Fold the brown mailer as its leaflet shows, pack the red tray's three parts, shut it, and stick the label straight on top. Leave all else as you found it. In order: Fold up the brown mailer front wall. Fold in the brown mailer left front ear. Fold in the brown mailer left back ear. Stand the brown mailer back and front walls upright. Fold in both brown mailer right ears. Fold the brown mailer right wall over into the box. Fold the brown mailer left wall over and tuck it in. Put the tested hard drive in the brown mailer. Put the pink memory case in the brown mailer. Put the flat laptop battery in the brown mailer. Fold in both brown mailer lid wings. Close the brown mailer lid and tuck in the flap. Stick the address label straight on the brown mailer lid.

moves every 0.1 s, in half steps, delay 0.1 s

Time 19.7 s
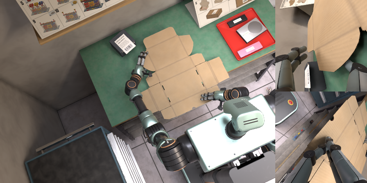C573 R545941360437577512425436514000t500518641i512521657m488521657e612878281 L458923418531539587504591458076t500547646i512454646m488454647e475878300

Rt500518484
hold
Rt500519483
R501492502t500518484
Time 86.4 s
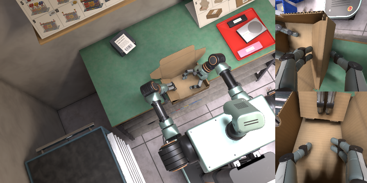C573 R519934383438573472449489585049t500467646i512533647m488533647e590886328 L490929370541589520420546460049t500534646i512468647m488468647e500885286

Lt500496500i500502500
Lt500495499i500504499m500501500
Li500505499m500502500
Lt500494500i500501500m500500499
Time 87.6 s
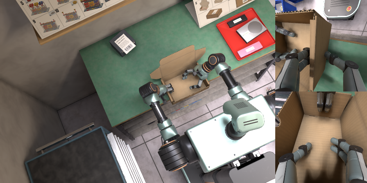C573 R519934383438573472449489585049t500466646i512533647m488533646e590886328 L488931369541589520420545460014t500516641i512485643m488484643e498886285

Rt500496501 Lt500481492i500514496m500514496
Rm500509502 L500502500t500480492i500516495m500515495
L500504500t500480491i500517494m500516494
L500506500
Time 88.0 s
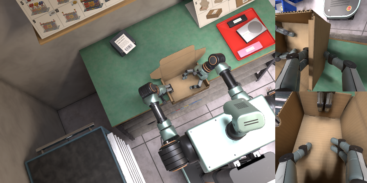C573 R519934383438573472449489585049t500466646i512533647m488533646e590886328 L488931368541589521420546460013t500514642i512484644m488483644e497886285

Lt500480490i500518493m500518494
hold
Rt500495500
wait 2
L500504500501500496500
L498502499503500491500
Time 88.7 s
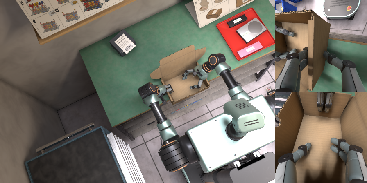C573 R519934383438573473449489585050t500465645i512533647m488533647e590886328 L488931368541589521420546461013t500513643i512484645m488483645e497886285

Rm500510502 L498500499505500488500
Rt500497501 L497498497507500488500
L495498497507500488500
L496496499505500488500t500479490i500518493
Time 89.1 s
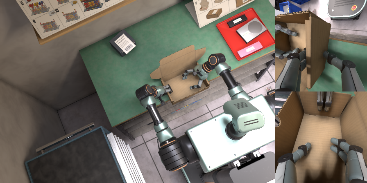C573 R519934383438573473449489585050t500465645i512533647m488532647e590886328 L487931368548584524424554463010t500512642i512486644m488485645e493886283

L498494499503500491500
Rm500510501 L500494500504500493500
L500494500506500492500t500480490i500517493m500516493
Rt500498500 L500492500506500492500
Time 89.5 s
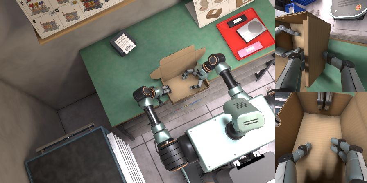C573 R519934383438573472449489585050t500465646i512533647m488533647e590886328 L487931368553581526428559464007t500511642i512488645m488487645e490886281

L499492498504500493500
Rt500498501 L498492499504500493500
Rm500510502 L498492499505500490500
L498492499507500489500
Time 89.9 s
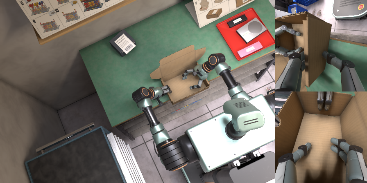C573 R519934383438573472449489585050t500465645i512533647m488533646e590886328 L487931368555579527429562465007t500511643i512488645m488486645e488886280

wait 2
L500492500
Rt500498500
L500494500503500495500
Rm500508501 L500498500499500504500
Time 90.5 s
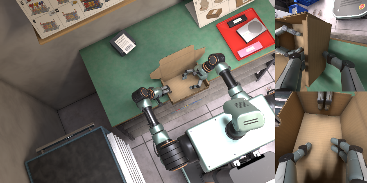C573 R519934383438573472449489585050t500466646i512533647m488534647e590886328 L487931368556578528430562465007t500511643i512487645m488486645e488886280

L502502499495500512500
L502506499491500517500
L502508501489500520500t500481490i500518491
L502510501493500512500
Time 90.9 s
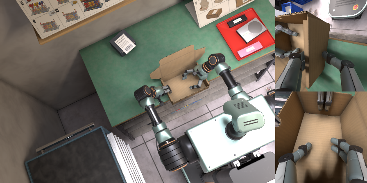C573 R519934383438573472449489585050t500466645i512533647m488534647e590886328 L487931368548585524424553462006t500510642i512488645m488486645e492886282

Rm500507501 L502512499497500505500
L500512500499500502500
Rm500506502 L500514500
L502514499497500503500t500483492m500517493
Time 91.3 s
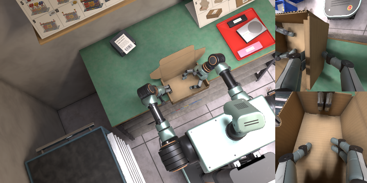C573 R519934383438573472449489585050t500466645i512533647m488535646e590886328 L487932368542588522421547461005t500509642i512488645m488487645e495886284

Rm500505502 L502516499
Rt500497501
hold
Rm500505501
hold
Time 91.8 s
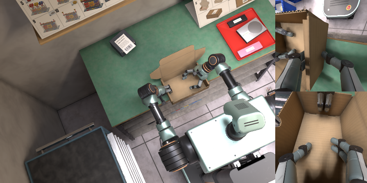C573 R519934383438573473449489585050t500466646i512533647m488534647e590886328 L487932368541589521420546461004t500508641i512487645m488486645e496886284

Rm500504501 Lt500485493i500519491
L502516499
L502520499
Rm500503501 L502522499
Rt500496500 L502522499t500482491i500517493
L502522501
L502522501
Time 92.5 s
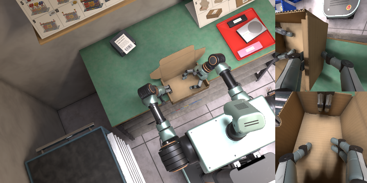C573 R519934383438573473449489585050t500466646i512533647m488534647e590886329 L486932368541589521420546461004t500507641i512487645m488486645e496886284

Rm500502501 L504522501
L504522501
hold
L504522501
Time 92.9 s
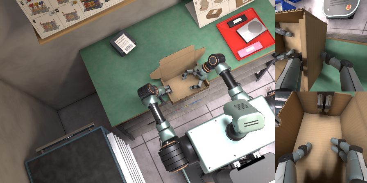C573 R519934383438573473449489585050t500466645i512533647m488534647e590886328 L486933368541589521420546461003t500505639i512486646m488485646e495886284

Rt500497501m500502500
hold
Rm500501500
Lt500487494
Rt500496501
R504514499496500501500m500500501
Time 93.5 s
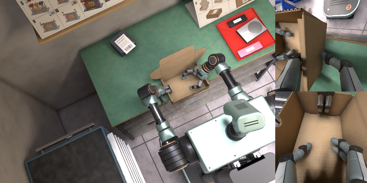C573 R519934383438573472449489585050t500466645i512533647m488535646e590886329 L486933368541589521420546461002t500504639i512485646m488484646e495886284

R504516499497500503500
R504518499497500503500m500499501 L507520502496498501500
R504518499497500503500
R504520499495500506500
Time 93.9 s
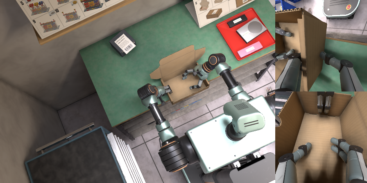C573 R519934383437572472449489586050t500466645i512533647m488534647e590886329 L486933368541589521420546461002t500504639i512485646m488484646e495886284

R504522499
R503522497494500506500
R505524496494500508500
Rt500498501m500499501
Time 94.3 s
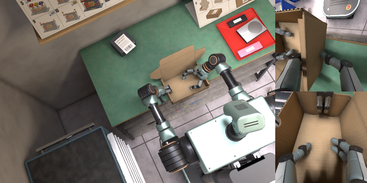C573 R519934383436572472450489586051t500465646i512533647m488533647e591886329 L486933368540589521420546461002t500504639i512485646m488484646e496886284

hold
hold
R505526496494498508500
R506526498493498511500t500499500
R506528498491498513500m500499500
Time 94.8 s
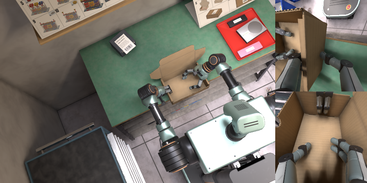C573 R519934383436571472450489586051t500465646i512533647m488533647e591886329 L486933368540589521420546461002t500504639i512485646m488484646e496886284

R506530498491498513500
R508530498491498513500t500501500m500501500 L505520503
R508532498490498516500
R508532498489496518500
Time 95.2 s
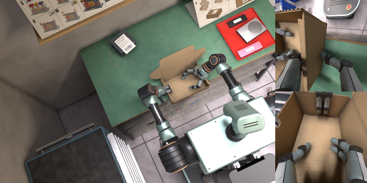C573 R518934383435571472451488586051t500464645i512533647m488533647e591886330 L486933368540589522420546461002t500504639i512485646m488484646e496886284

R510534497489496518500
Rt500502500
hold
R510534497489496518500
hold
R510532497 Lt500489495i500518492m500518492
R508524500493496511500t500503500 L504516501t500494499i500514495m500513495
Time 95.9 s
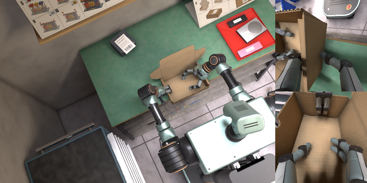C573 R518934383434570472451488586051t500465645i512533647m488533647e591886330 L486933368540589522420546461002t500504639i512485646m488484646e496886284

R508516500495496504500 L502510501t500497500i500511496m500511496
R506508500498496501500 L500506500t500499501i500509497m500509497
R504500507501498496500 L499504504t500500501i500507497m500507497
R499498525499500496500 L496502522t500501502i500507498m500506498
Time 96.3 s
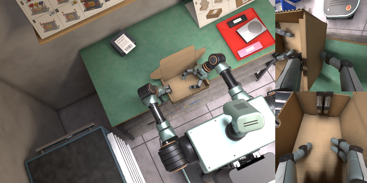C573 R519934384436572472450489586049t500467645i512533647m488534646e590886329 L486933368541589521420546461004t500505640i512485646m488484646e496886284

R496498547 L493504544i500506498
R493500559t500499500 L492504557t500501501i500505498m500505498
R493500559 L493504559t500501501i500504498
R493500559500498500500 L493504559m500504499
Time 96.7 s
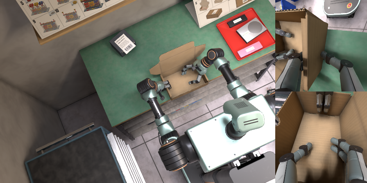C573 R518934392438573472450490586048t500467645i512533647m488533647e589884337 L485933376540589520420545460005t500507641i512485646m488484646e494884292

R493500552t500499500 L493504552i500503499
R495502531 L495508531
R499506509 L497512509t500498500i500504499m500505499
R501508496 L499514498
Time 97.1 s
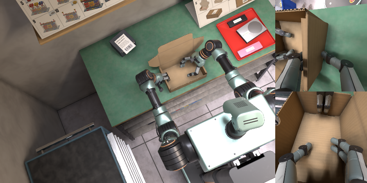C573 R516934403438573471449490585049t500466645i512533647m488533647e587880348 L483933387541589520420545460007t500508642i512485646m488484646e491880301

R503512495 L501514496
L501518498
L501520498
hold
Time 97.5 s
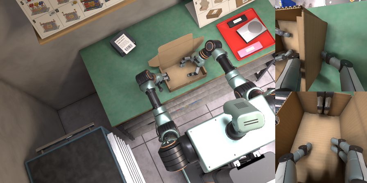C573 R516934403438573472449489585049t500466645i512533647m488533646e587879349 L483934387540589521420545460006t500507641i512485646m488483647e490880302

hold
hold
L502506499498502499500i500502499m500503499
L504496499498506499500t500500501i500501500m500501500
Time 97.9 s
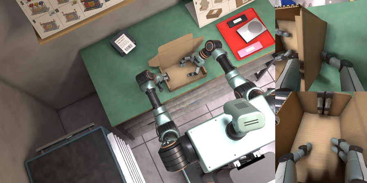C573 R516934403438573472449489585049t500466645i512533647m488533646e587879349 L483935387540589521420545461006t500506641i512485646m488483647e490880302

L504494501t500501500i500498500m500498500
Rm500502501 Lt500502500i500497500m500497500
L504496499t500503499i500496500m500495500
L502494499t500511501i500492500m500492500
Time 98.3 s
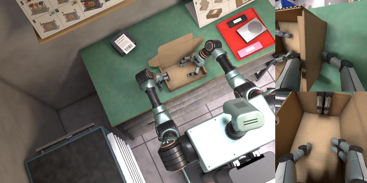C573 R516934403438573472449489585050t500465645i512533647m488532646e587880349 L483934387541589519419545462010t500509642i512483646m488482647e490880303

Rm500503501 L502490499t500519502i500491500m500491500
L500486500502500499500t500517503m500494500
L500484500501500498500t500510502
L500484500501500498500i500498500
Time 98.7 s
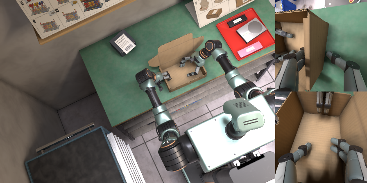C573 R516934403438573472449489585050t500466645i512533647m488532646e587880349 L484932387541589519419546462035t500526644i512474646m488473647e490880302

L500490500
Rm500503502
Rt500501500
Rm500504502
L500492500t500504500i500495500m500496500
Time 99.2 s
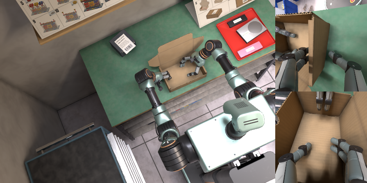C573 R516934403438573472449489585049t500466645i512533647m488532646e587880349 L484930387542588520420547463039t500529645i512473647m488472647e490880302

L501454502501500496500t500505500m500495500
L502416501503500491500i500495500
L507404502502494487500
Rm500505501 L511418501496486480500i500499500
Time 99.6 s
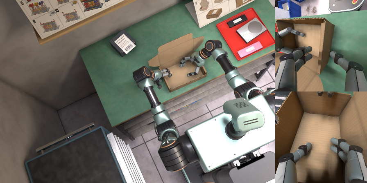C573 R516934403438573472449489585049t500466645i512533647m488532647e587880348 L484918387546586522422551463048t500533645i512468647m488468647e489879303

L514446504486472467500m500499500
L516480505476460457500
L518498505471452452500
Rm500505502 L521504506471450452500
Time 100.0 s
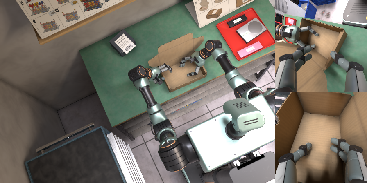C573 R516934403438573472449489585049t500466645i512533647m488532646e587880349 L488908388561576524447561441049t500534645i512467646m488467647e485879303

L523508506471452452500
Rt500500501m500506502 L525508507473454452500
L526514509467460447500
L527518513464468444500
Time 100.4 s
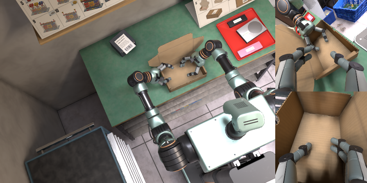C573 R516934403438573472449489585049t500466646i512533647m488532647e587880348 L493910390575558533494556417049t500534645i512467646m488467647e483880299

Rt500499500 L526520515464472444500
L527524515462472445500
L525534513469476453500
Rt500499500m500507501 L522542510476482463500
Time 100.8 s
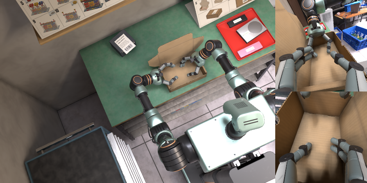C573 R516934403438573472449489585049t500466646i512533647m488532647e587880349 L499914393586534537529526408049t500534645i512467646m488467647e481879300

L514536506487490479500
L505522503496496493500
Rt500498500 L500512500501498498500
L500506500503500497500
